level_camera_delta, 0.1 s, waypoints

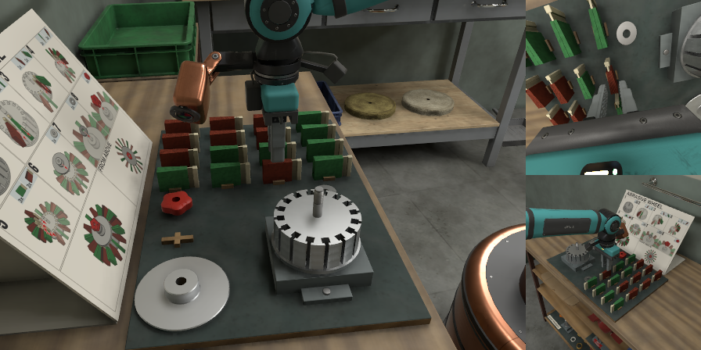R 16 366 600, 0 100 0, 11 0 -99, 22. Camera 441, -1 57 82, 100 1 0

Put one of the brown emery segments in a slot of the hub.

R499502499499500500500
